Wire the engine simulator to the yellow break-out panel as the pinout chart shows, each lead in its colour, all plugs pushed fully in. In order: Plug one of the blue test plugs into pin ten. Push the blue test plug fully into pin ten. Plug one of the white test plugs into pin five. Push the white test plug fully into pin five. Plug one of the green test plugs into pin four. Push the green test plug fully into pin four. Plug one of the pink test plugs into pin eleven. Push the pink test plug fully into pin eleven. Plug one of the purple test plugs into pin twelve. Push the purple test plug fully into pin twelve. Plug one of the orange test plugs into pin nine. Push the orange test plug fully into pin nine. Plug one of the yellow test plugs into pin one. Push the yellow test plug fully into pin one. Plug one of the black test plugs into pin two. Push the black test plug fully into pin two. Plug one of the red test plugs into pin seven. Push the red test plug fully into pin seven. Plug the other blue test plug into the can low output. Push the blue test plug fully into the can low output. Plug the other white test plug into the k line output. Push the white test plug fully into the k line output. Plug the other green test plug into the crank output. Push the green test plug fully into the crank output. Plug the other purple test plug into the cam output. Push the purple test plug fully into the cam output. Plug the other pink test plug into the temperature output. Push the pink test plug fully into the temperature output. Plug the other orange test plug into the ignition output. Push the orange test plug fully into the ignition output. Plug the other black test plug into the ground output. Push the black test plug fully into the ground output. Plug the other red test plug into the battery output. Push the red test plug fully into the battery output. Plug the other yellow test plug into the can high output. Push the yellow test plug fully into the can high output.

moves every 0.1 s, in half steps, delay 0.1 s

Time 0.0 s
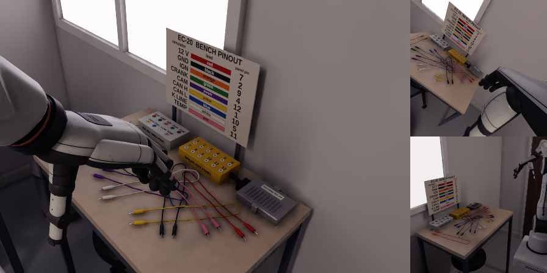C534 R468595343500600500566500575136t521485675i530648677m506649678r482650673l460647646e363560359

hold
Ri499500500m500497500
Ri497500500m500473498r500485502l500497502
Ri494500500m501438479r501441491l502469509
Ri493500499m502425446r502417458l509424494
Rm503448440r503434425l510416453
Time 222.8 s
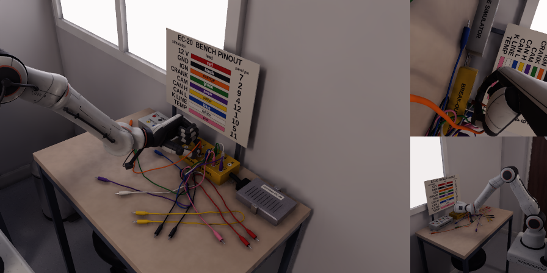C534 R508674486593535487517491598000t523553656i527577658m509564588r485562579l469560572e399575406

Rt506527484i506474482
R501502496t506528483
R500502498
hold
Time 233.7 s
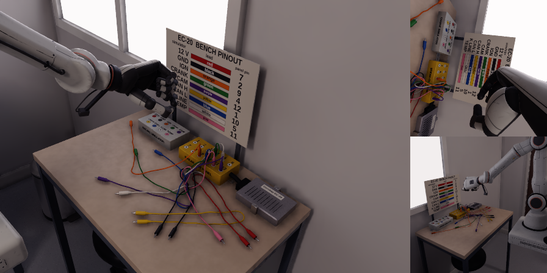C534 R486621461584553490514496599004t524548655i525586657m509562605r486557594l470556585e372525373

R479548453524504520500
R481552457525504524500
R484556458526506528500
R486558458524506530500
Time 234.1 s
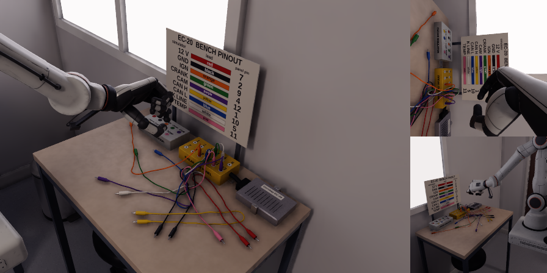C534 R482632452576565499519480596004t524548655i525586657m509562605r486557594l470556585e371524370

R486562458523506534500
R486564458522508539500
R486564460520510543500
R488564460519510547500
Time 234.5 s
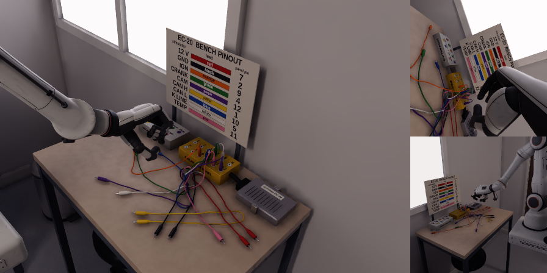C534 R477648443554584510531470590004t524548655i525586657m509562605r486557594l470556585e377525373

R488564458518510550500
R488566458514512552500
R488568458511512555500
R490568457509514557500
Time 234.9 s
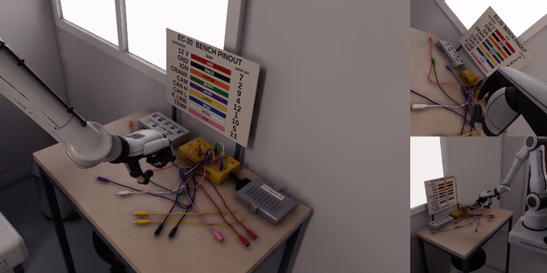C534 R473663434521596517549475583004t524548655i525586657m509562605r486557594l470556585e391528374

R490562459506514554500
R489556463501512549500
R490542471499508537500
R492526481499506525500
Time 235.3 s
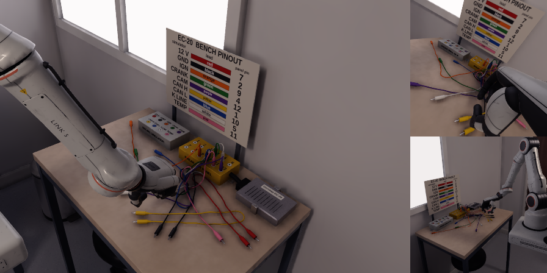C534 R469677426484597520562494578004t524548655i525586657m509562605r486557594l470556585e407534374

R494512489498504513500
R497504494
R498500498498500500500
hold
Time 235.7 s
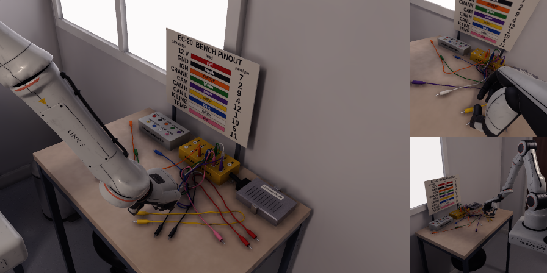C534 R468680424477595520565500576004t524548655i525586657m509562605r486557594l470556585e409535374

hold
R498508502t500495500i499504500
R494520503
R491534506
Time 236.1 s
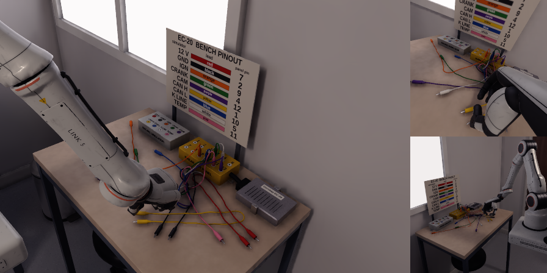C534 R468681424477595520564500576008t524546655i525588657m509562605r486557594l470556585e411536374

R489542508500502500500
R489540508
R489532504
R492520502
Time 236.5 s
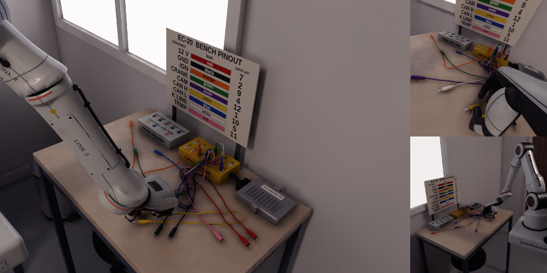C534 R466690426476595520565501576011t524544655i525590657m509562605r486557594l470556585e417540376

R496512501
R496510501
R498508498
hold
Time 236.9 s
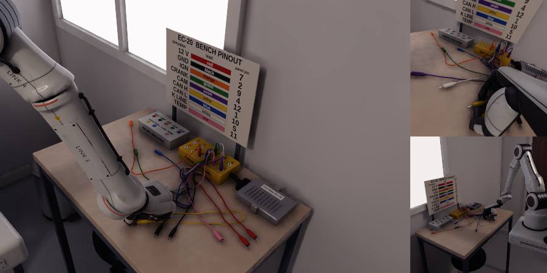C534 R465693426476595520565500576011t524544655i525590657m509562605r486557594l470556585e418541377

R500502498
Rt500505500i500497500
Rt500507500i501495500
hold
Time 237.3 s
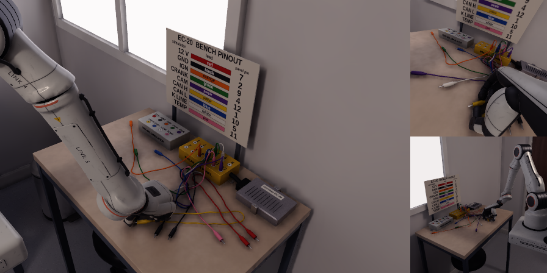C534 R465693426477595520565500576008t525546654i525588656m509562605r486557594l470556585e419541377

Ri500495500
Ri500495500
Rt499502500i500495500
Rt499503500i500499500
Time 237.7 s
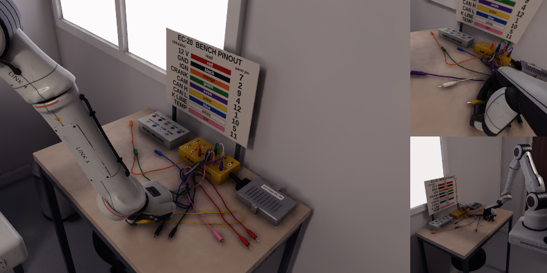C534 R465693426477595520565500576001t525550654i526583656m509562605r486557594l470556585e419541377

Rt500503498i501496498m500500499r500501499l500500499
Rt501512494i502487493m500500496r500501496l500500497
Rt503520488i504479487m500500495r500500496l501500496
Rt503520489m500500495r500500496l501501496
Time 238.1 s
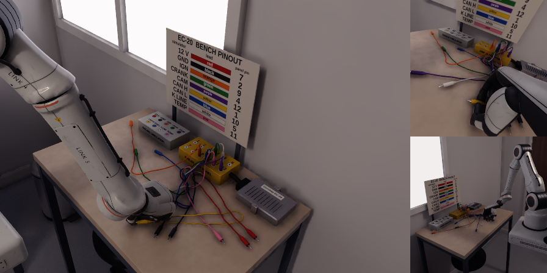C534 R465693426476595520565500576000t525553653i526580655m509562603r486557592l469556583e419541377

Rt502518492i503484492m500500496r500500496l501501496
Rt501513494i502488495m500500496r500501496l501501497
Rt500509496i501492497m500500496r500501496l501501497
Ri501491496m500500496r500501496l500501497
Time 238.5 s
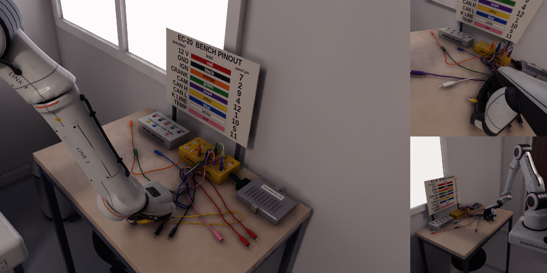C534 R465693426476595520565500576000t526554654i527579655m509562597r486557587l470557578e419541377

Rm500500496r500501496l500501497
R498500500m500500496r500501496l500501497
Rm500501496l500501497
Rr499502498
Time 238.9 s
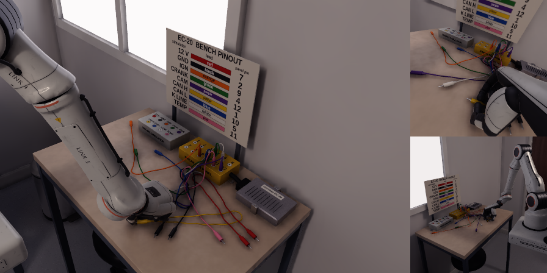C534 R465693426477595520565500576000t525553654i526579656m509562591r486559581l469559574e419541377

R498498500t501514493i502487493m500502499
R500492500t501510495i502491495m500501499r499502499l500501499
R500484502500498498500
R502470510500496492500r500501499
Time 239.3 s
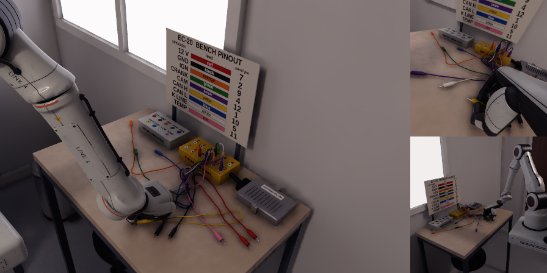C534 R465692426477595520565500576000t525554654i526579656m509564589r485561580l469560572e417540377

R503456518501492484500
R506444529501486475500
R510436543502482467500
R515438556502478459500
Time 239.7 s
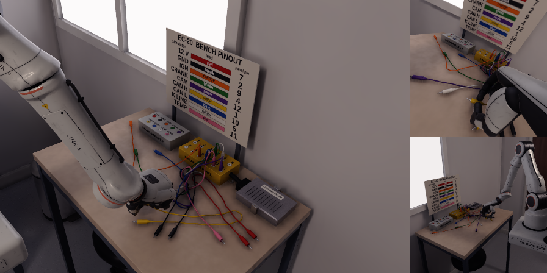C534 R468682431490598519558490581000t526553654i527579656m509564588r486561579l469560572e407534377

R519444566501472455500t501512494i502488494l501499501
R525450575501470453500t501515492i502486492
R528454580501470451500t502517491i503484491
R526456581498472449500t502520489i503482489
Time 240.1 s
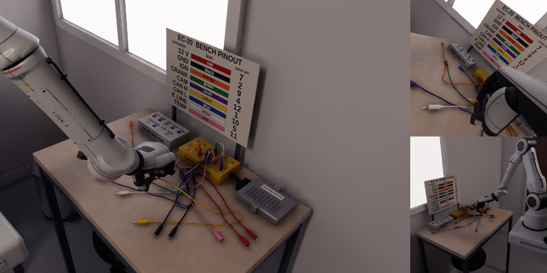C534 R474670446519596520534474591000t526554654i527579656m509564588r486561579l469559572e400532381

R526458583498474447500t502522487i500480487
R529466588496474448500t504524486i496480487
R534474591494476448500t506523487
R537484599492478447500i503478485
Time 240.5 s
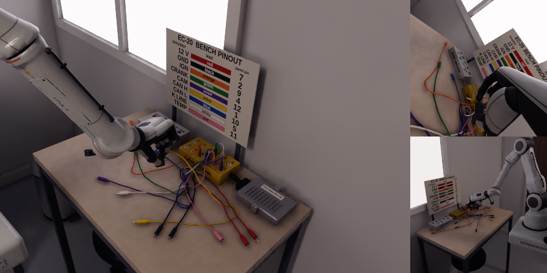C534 R481662465550583524504471595000t523554653i527579656m509564588r486561579l469559572e400533388

R539492605489480445500
R540500604487482445500
R542506602486486448500
R544512591489490455500
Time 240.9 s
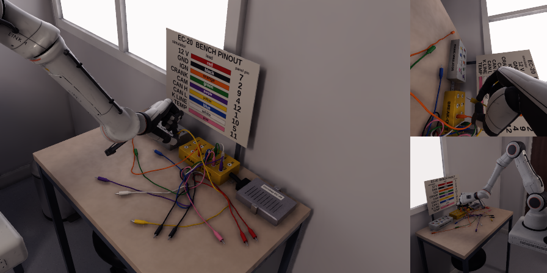C534 R491659488575561526481483597000t523554653i527579656m509564588r486561579l469559572e406541401

R545516577493492463500
R543520553495496473500
R535522536498498480500
R524520520
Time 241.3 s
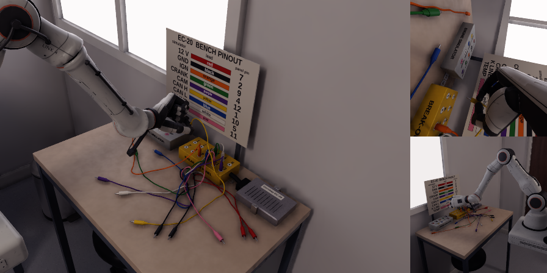C534 R500661503586544526474494596000t523554653i527579656m509564588r486561579l469559572e411548410

R514514508501498496500
R506506501
Rt506519490i503482488l500501499
Rt506515492i503485491m500501498r499502498l500501498
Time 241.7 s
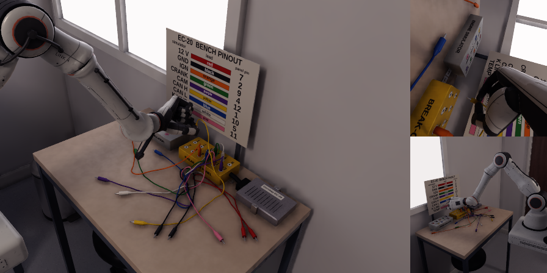C534 R504664506588539526473496596000t523554653i527579656m509564588r486561579l469559572e414553414

Rt505511495i501489494l500501498
Rt503509495i499491494r500501499l501500500
Rt502510495m500500501
hold
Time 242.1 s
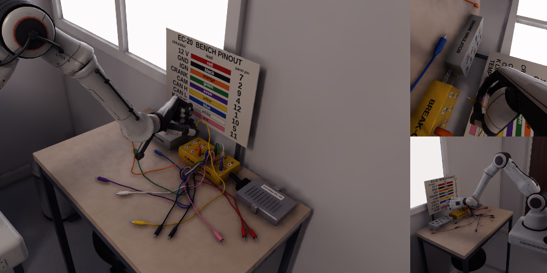C534 R504664506588539526473496596000t526553654i527578656m509565587r486562578l468560571e414553414

Ri501492496m500499502r500499501l500499501
hold
R499500496501500496500
R499506494502500487500
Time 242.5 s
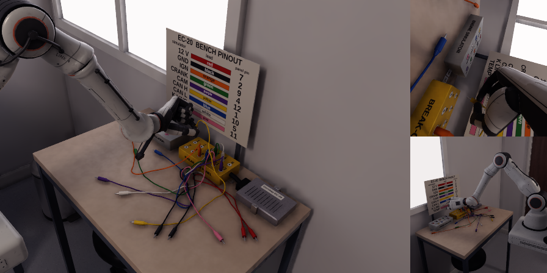C534 R504664506588539526473496596000t526553654i527578656m509564589r486561579l468559571e414553414

R499516494503500483500
R499524496503500483500t503513493i502490494l501500501
R499528496502502487500t503516492i502487493
R498522498t503516491l501500500
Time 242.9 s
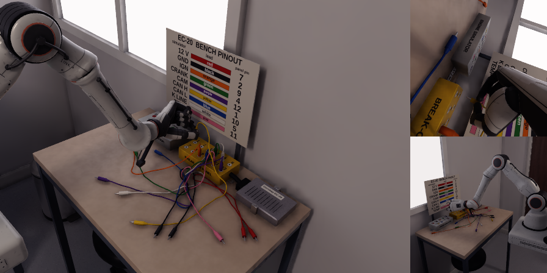C534 R504667506592530527473497596000t526553654i527578656m509564589r486561579l468559572e417557417

R498514498502500498500t502512493i501491495m500500499r499500499
R500508498t503511494i502492496
R500508498
R500506498i501492496m500500501
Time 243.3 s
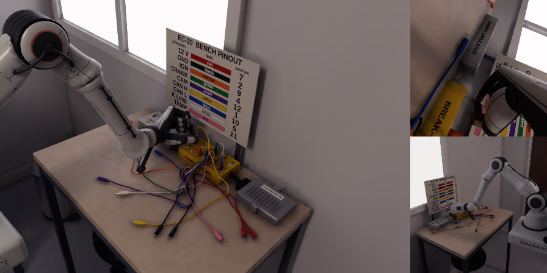C534 R504671506593527527473497596000t526553654i527578656m509564588r485561579l468559572e419561419

R500506498t502511494
R502506498
R500506500t503512494
R498504500
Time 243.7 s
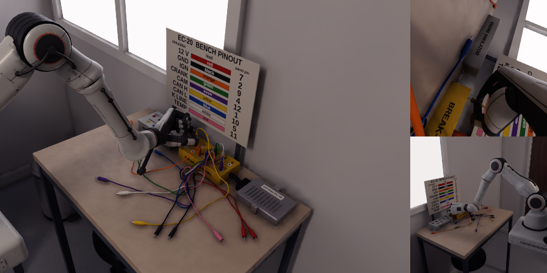C534 R504673506593527527473497596000t526553654i526578656m509564589r485561579l468559572e419562420

R496506501t503515492i502489494
R495506497t503517490i503486492
R495506495t504520489i504484491
R499504494t504522487i504482489
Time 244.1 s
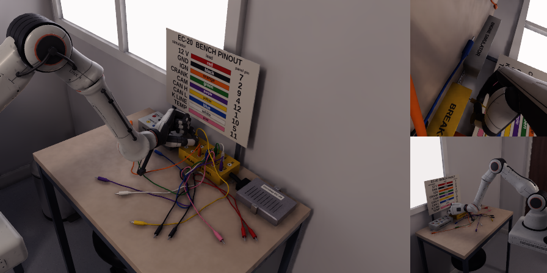C534 R504673506593527527473497596000t526553654i527579656m509564589r485561579l468559572e419563420

R501506494t503524486i500477485
R499506494t504522486i499476482
Rt506520488i503480487
Rt506517490i503483490m500500499
